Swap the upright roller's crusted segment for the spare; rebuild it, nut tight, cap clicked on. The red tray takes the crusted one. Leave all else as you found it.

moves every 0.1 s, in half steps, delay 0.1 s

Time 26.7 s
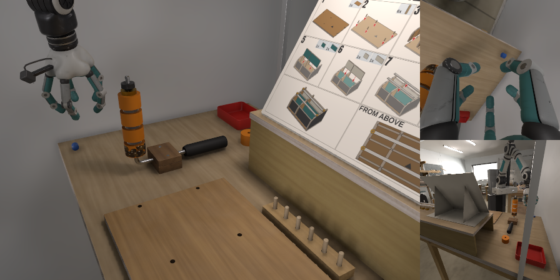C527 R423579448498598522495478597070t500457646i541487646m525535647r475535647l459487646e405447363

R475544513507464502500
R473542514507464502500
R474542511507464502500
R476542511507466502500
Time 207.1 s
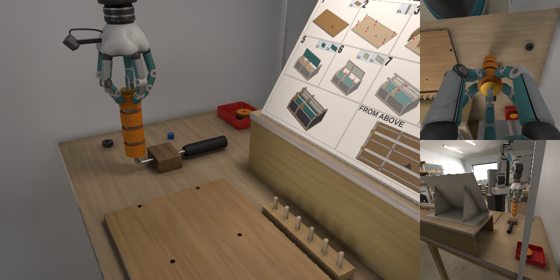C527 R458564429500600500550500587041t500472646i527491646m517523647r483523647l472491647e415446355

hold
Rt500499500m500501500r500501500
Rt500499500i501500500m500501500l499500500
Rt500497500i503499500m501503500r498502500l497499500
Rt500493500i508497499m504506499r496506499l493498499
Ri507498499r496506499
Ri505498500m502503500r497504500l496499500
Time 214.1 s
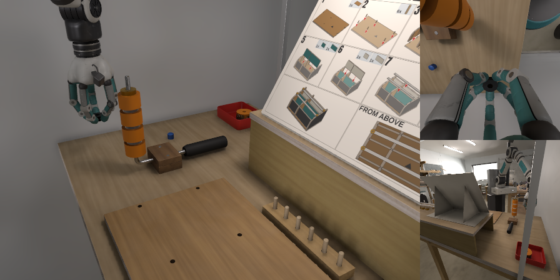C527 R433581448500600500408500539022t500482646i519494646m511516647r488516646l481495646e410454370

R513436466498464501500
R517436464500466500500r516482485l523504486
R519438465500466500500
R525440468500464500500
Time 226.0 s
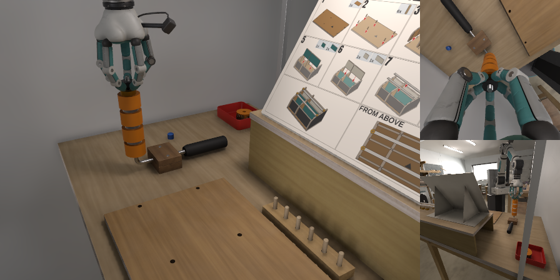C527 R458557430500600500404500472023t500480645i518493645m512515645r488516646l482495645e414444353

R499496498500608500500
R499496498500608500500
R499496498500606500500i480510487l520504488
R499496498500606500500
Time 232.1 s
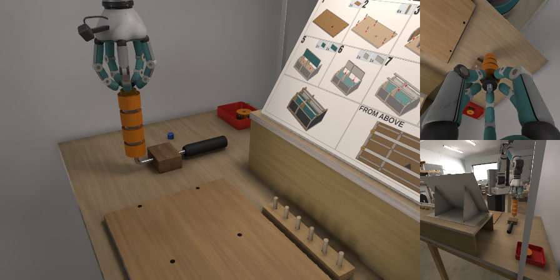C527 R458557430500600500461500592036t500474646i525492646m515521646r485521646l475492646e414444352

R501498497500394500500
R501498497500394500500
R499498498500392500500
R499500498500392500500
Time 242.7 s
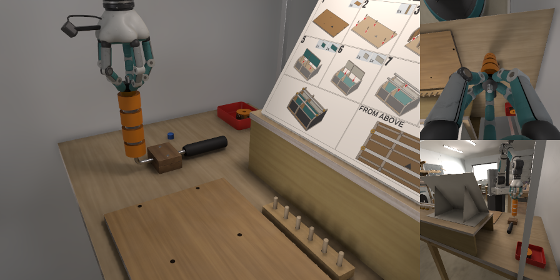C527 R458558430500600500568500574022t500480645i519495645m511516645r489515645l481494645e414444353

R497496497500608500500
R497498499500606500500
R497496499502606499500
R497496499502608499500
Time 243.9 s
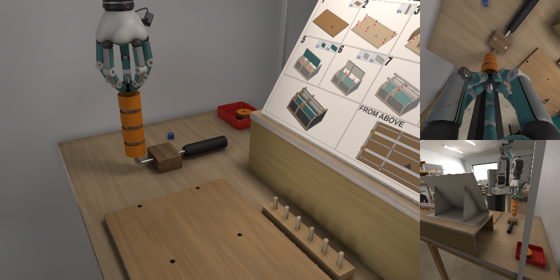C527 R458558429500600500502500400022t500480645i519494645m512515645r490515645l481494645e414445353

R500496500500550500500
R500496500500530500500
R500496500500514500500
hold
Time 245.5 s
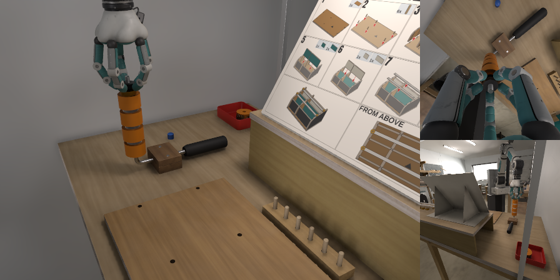C527 R458558430500600500558500418030t500476645i523493645m514519645r487518645l478493645e414444353

R501498497500396500500
R499498498500396500500r500499500
R499500498500396500500i500500501m500501501r499501501
R499500498500396500500t500499501i501500501m501501501r498502501l498500501
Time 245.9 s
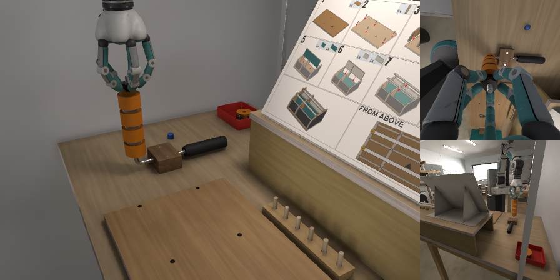C527 R458558430501600500598499482031t500476645i523493645m514519645r487518645l478493645e414444353

R501498497501396502500r499502501
R501498497498396501500
R501498497500396500500t500499500i501499500m500501500
R499498498500396500500m501501501r499501501l499499501
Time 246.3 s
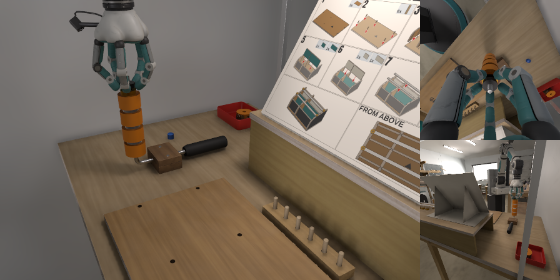C527 R458558430500600500582500557033t500475646i523493646m515520646r486520646l477493646e414444353

R499498498500398500500t500499501m501502501
R499498498500398500500i501500501l499499501
R501498497500396500500t500499500l499500500
R501498497500396500500
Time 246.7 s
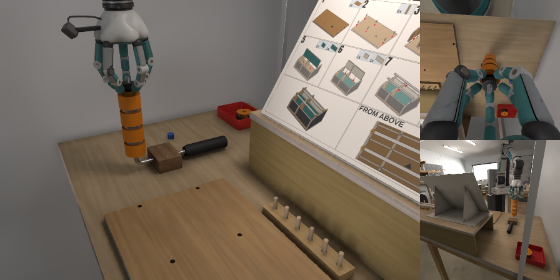C527 R458558430500600500520500598036t500474647i525492646m516521647r485521647l476492647e414444353

R499498498500396500500
R499500498500396500500
R499500498500396500500
R501498497500396500500
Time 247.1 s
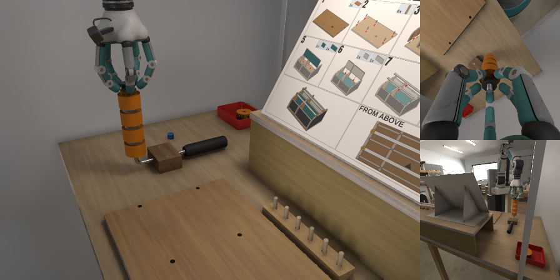C527 R458558430500600500445500584037t500474646i525492647m516521647r485521647l475492646e414444353

R501498497500396500500
R501498497500396500500
R499498498500396500500t500501500i498501500m499499500r501499500l501500500
R499498498500398500500t500504500i494502500m497496500r503496500l504501500
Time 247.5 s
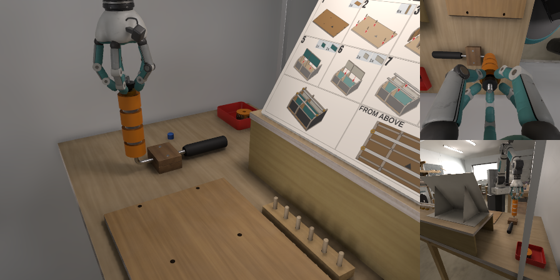C527 R458558430500600500402500521037t500474646i525492647m516521647r485521647l475492646e414445353

R499498498500400500500
R501498497500412500500t500504500i495501499m497496500r503496500l504501500
R501498497500428500500t500504500m497496500r502497500l504501500
R499498498500450500500t500506497i488503494m493491495r506491495l510503495
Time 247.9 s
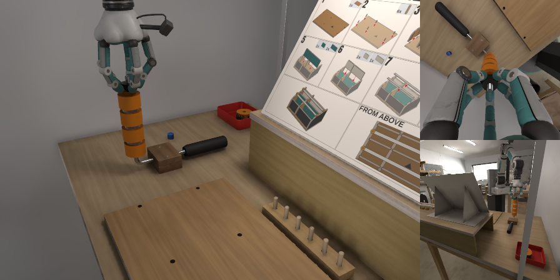C527 R458558429500600500411500454028t500478646i521494647m513518647r488517647l479493647e414445353

R499498498500470500500t500514492i478507487m487483487r513483487l520507488
Ri476507486m487482486r514482486l521507487
R499496498502496499500i478506487m489485488r513485488l518506489
Ri479505487
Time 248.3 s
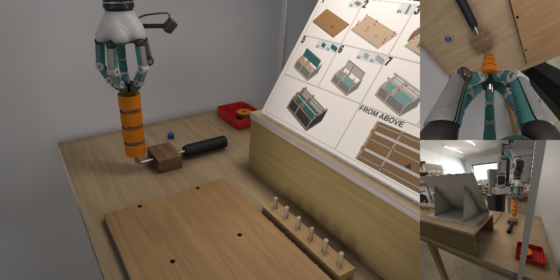C527 R458558429500600499422500438022t500480645i519496646m511515646r488514646l481494645e414444353

hold
R499496498500502500500i478504487m490485489
R499496498500510500500t500513492i477504486m489484488r514485487l520506488
R499496498500522500500t500512493i478504487m489486489r513486488l518506489
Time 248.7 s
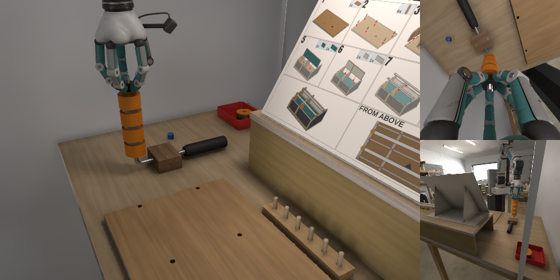C527 R458558429500600500421500438022t500480645i519495646m511515645r488514646l481494645e414444353

R500496500501554502500m489486490r513486489l518505489
R500496500501584502500r512486489
R501496497500600500500t500513493i477505486m487485489r513485488l520505488
R501496497500602500500t500515491i474506483m486483486r514482486l523505486
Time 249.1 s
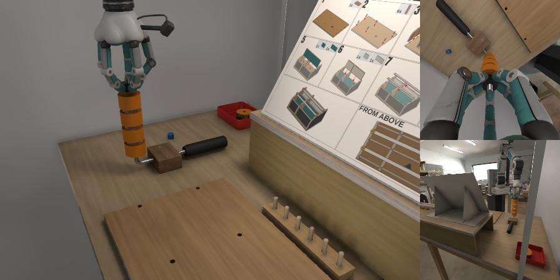C527 R458558430500600500402500480022t500480645i519495646m512515645r489515645l481494645e414445353

R499496498500602500500t500517490i472507481m484481484r516480483l525506483
R499496498500602500500t500518489i471507480m483480483r517479482l526506482
R501496497500602500500
R501496497500598500500
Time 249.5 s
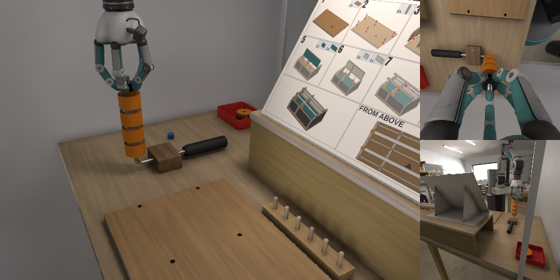C527 R458558430500600500415500553022t500480645i519495646m511514645r489514645l481494645e414445353

R499496496500574500500
R499496496500548500500
R499496496500536500500
R499496496500534500500
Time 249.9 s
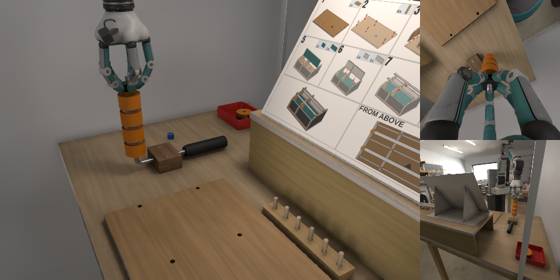C527 R458558430500600500451500587022t500480645i518495646m511515645r489514645l481494645e414445353

R499496496500532500500l527505482
R499496496500532500500
R499496496500534500500
R499496496500534500500
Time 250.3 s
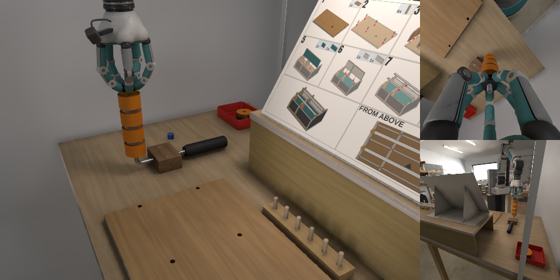C527 R458558430500600500474500597022t500480645i518495646m511515645r489514645l481494645e414445353

R499496496500534500500
R499496496500534500500i470506479r518480482l527504482
R499496496500532500500
R499496496500532500500
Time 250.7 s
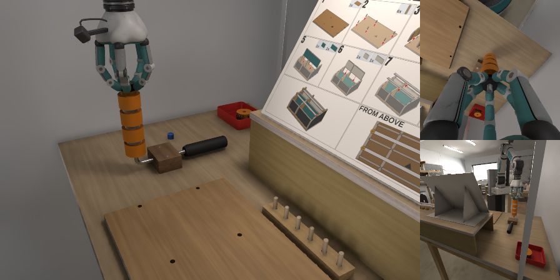C527 R458558430500600500500500600022t500480645i518495646m511515645r489515645l481494645e414445353

R499496496500534500500
R499496496500534500500
R499496496500534500500
R499496496500534500500
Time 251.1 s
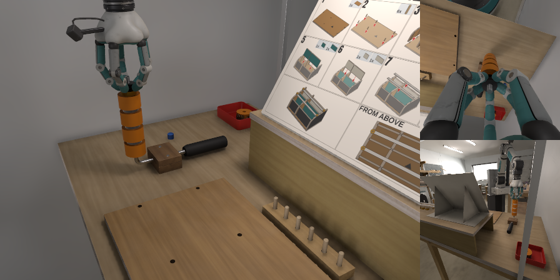C527 R458558430500600500525500597022t500480645i518495646m511514645r489515645l481494645e414445353

R499496496500534500500
R499496496500534500500
R499496496500534500500
R497496497500534500500m483481484l527503482
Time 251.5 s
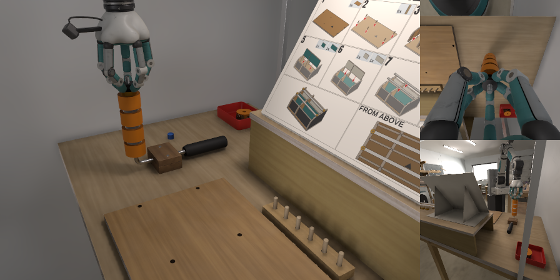C527 R458558430500600500548500588022t500480645i518494646m511514645r489515645l481494645e414445353

R497496497500534500500
R497496497500534500500
R497496497500534500500
R497496497500538500500
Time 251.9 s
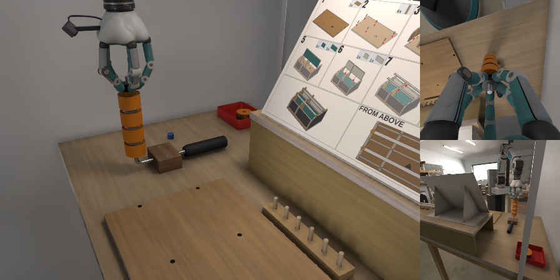C527 R458558430500600500569500573022t500480645i518494646m512514645r490515645l481494645e414445353

R497496497500562500500m482482483r516479482l528502482
R497496497500582500500
R497496497500568500500
R497496497500542500500
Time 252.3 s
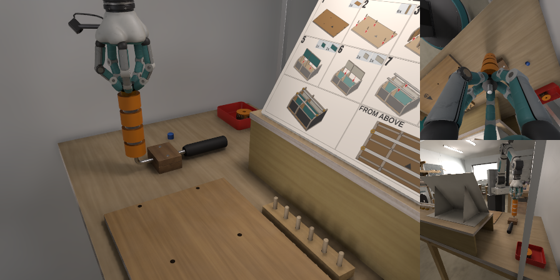C527 R458558430500600500594500534022t500480645i518493646m513514645r491516645l481494645e414445353

R497496499500528500500i471509479m479483483r514478483l528501482
R497496499500524500500i471510478r512476483l525505483
R497496499500524500500i472511479m477484483l523507484
R499498498500492500500
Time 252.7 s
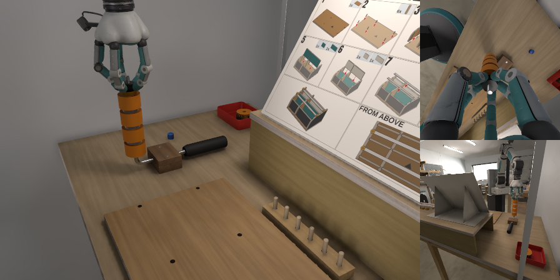C527 R458558430500600500599500513023t500481645i517492645m514513645r492517645l484490644e414445353

Ri472512479r511474482l523509484
hold
Rl522512485
hold
R501498496500506500500i472509480l522513485
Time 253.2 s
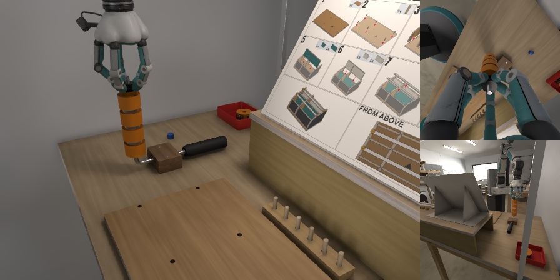C527 R458558430500600500598500519022t500481644i517494645m512515645r490516646l484490644e414445353

R501498496501518502500l521514485
R501498496501528502500
R501498496500536500500
R501498496500532500500t501517490i473511480r511473481l522513484
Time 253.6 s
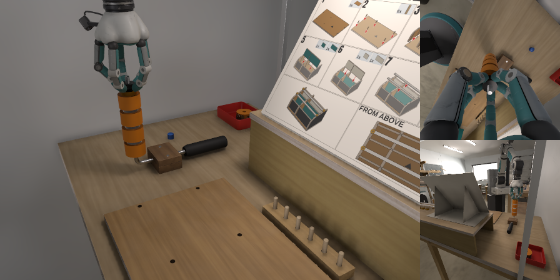C527 R458558430500600500600500506023t500481644i517493645m513514645r491517646l483491645e414445353

hold
hold
Rt501517490i474513480m476484482r508471481
R501498496501504502500
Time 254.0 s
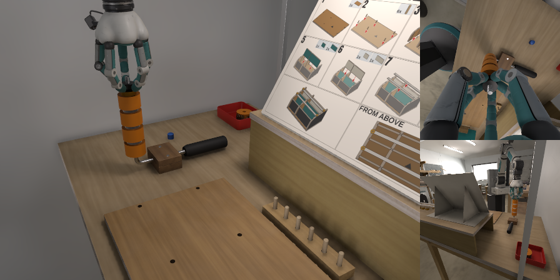C527 R458558430500600500600500496023t500481644i517493645m514514645r492518646l483492645e414445353

hold
Rt501516490r507470480
R501498496500500500500t501509496i486507492m489490493r506485492l512506493
R501498496500496500500t500501500i499500500m500499500r501500500l501500500
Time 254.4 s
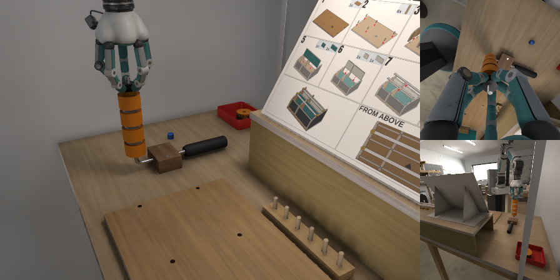C527 R458558430500600500600500496023t500481644i517493645m514514645r492518646l483492645e414445353

R501498496501494502500t500499500i501500500m500501500r500501500l499500500
R501500497501492502500
R501500497500492500500t500499499i499500499m499500499r499500500l499501500
Ri500500499m500501499r499501499l499500499
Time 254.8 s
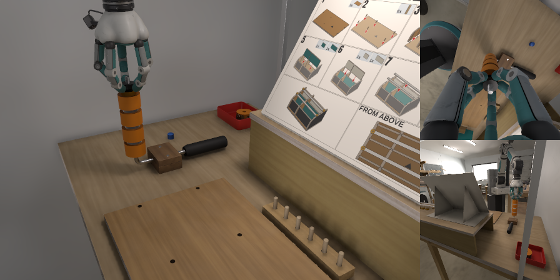C527 R458558429500600500600500501027t500479645i520492646m516515646r491519646l482491645e414445353

Rt500495500i504499499m502504500r496504500l495499500
Rt500492501i507498500m502508500r494505500l492499501
Ri508498501r494504501
Rt500497502i505499501r495502501
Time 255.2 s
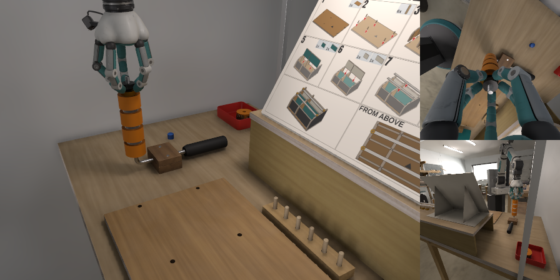C527 R458558429500600500600500502037t500473645i524491646m517520646r487523646l476491645e414445353

Rm500502501l497500501
Rt500500501r498500500
Rl499501501
R501500497
hold
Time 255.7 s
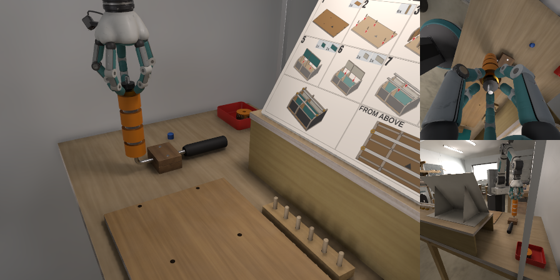C527 R458558429500600500600500502042t500471647i527491646m517523647r483524646l472491647e414445353

hold
hold
R500498500t500504500i498501500m497497500r502497500l504501500
R500498500500502500500t500506500i494502500m497496500r504495500l505502500
R499498498500508500500i491503500m497496500r506492500l506502500
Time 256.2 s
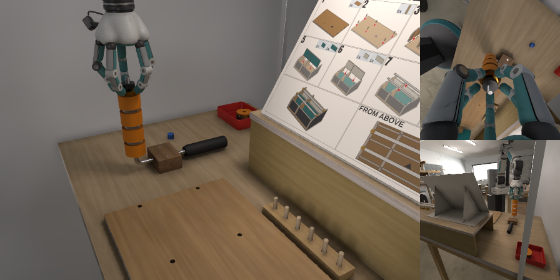C527 R458559430500600500600500502037t500474647i526491646m516522647r484522647l475492647e414445353

R499498498500518500500t500506500i496502500m497495500r503496500l506502500
R499498498500528500500t500505500i495502500m497496500r503496500l505502500
R501498497500536500500t500502499i497501499m498497499r502497499l504501499
R501498497500540500500t500508496i489504495m493491494r507489494l511503494
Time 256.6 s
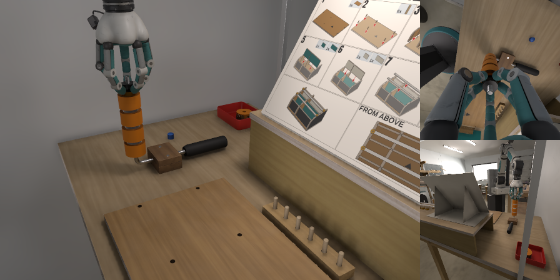C527 R458558429500600500598500482027t500479647i520493647m513518647r488518647l480494647e414445353

R501500497502538499500t500513492i482506489m489485489r511483489l518505489
R499498498502524499500t500512493i485507490m491488491r508484490l515504490
R499498498500508500500t500516490i479511485m487484487r511478485l522505486
Rt500518489i477512483m484482485r512475482l524505484
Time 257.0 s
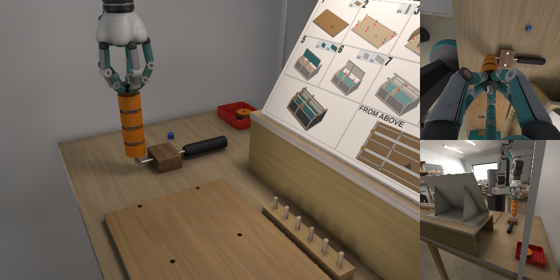C527 R458559429500600500594500465023t500481646i517492645m513515645r491518646l482496645e414445353

Rt500520488i475513482m483480483r513473480l527505482
Rt500515492i480510487m487485488r510480487l521504487
R499498498500496500500t500505497i493504496m495495496r503493496l508501496
R499498498500492500500t500499500i501500500m501500500r500501500l499500500
R501498497502490499500m501500500
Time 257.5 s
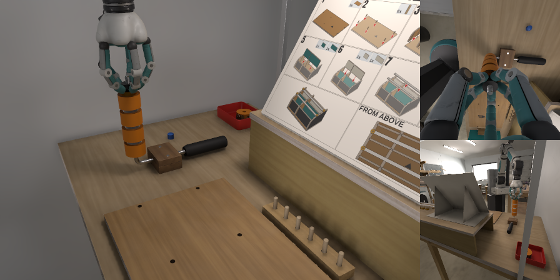C527 R458559429500600500595500467024t500480646i518492645m513516645r491518645l482496645e414445353

R501498497502490499500t500499500i501500500m501500500r499500500l499500500
Rm501500500
Rt500498499i502499499m502502499r498502499l498499499
R499498498t500494500i507499500m504506500r495505500l493497500
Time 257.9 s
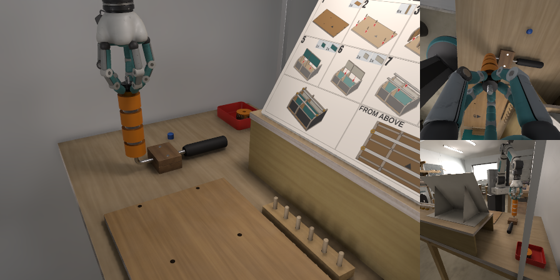C527 R458559430500600500596500472028t500478646i520491646m514517646r490519646l479495646e414445353

Rt500492500r494505500l492496500
Rt500495501i506500501m502505501r495503501l494497501
hold
R501496497t500501501i500501501m499501501r499499501l500500501
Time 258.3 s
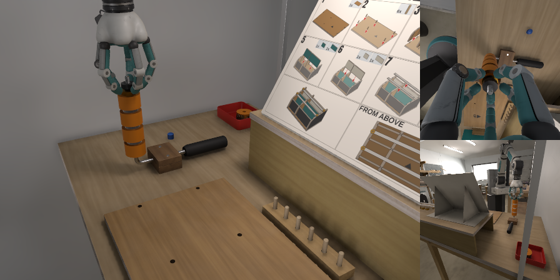C527 R458559430500600500596500472041t500471646i526491646m517522646r484523646l473492646e414445353

R501482497t500504501i497502501m498498501r502497501l504501501
R502464499500498500500t500505500r502496500l504501500
R503446509500494500500t500502499i499501499m499499499r501498499l502500499
R508438523500492500500t500508497i490503496m494492496r506492496l510503496
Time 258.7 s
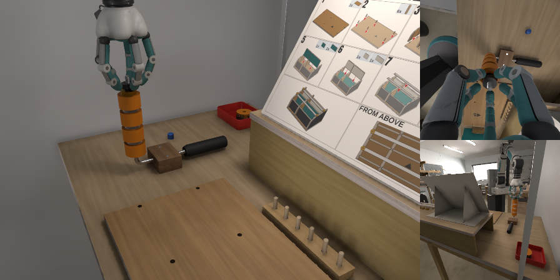C527 R458554430500600500596500474035t500475647i524492647m515521647r485521647l475492647e413444351

R516458543500490500500t500501500i499500500m499498500r501499500l502500500
R524490561500488500500i500500501r500500501
R527526571499488503500
R527550571501486502500
